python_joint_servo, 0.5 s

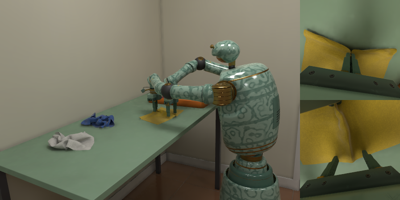R joints 125 1 -115 85 137 -83 102, 506 34 28, 0 -1 -100, -6 -100 1, 74. L joints 102 1 -80 49 121 -117 -97, 638 26 33, 0 0 -100, -6 -100 0, 3. Torso joints 204. Base. Camera -294 1541 548, 52 -82 -24, -85 -53 -5
right.servo_j([2.177, 0.016, -2.005, 1.476, 2.400, -1.442, 1.779])
right.gripper.move(0.074)
left.servo_j([1.774, 0.016, -1.405, 0.852, 2.111, -2.044, -1.692])
left.gripper.move(0.003)
torso.move(0.204)
base.move(0.000, 0.000, 0.000)

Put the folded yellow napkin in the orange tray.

right.servo_j([2.146, 0.012, -2.018, 1.473, 2.362, -1.415, 1.777])
left.servo_j([1.774, 0.014, -1.404, 0.847, 2.110, -2.043, -1.696])
left.gripper.move(0.005)
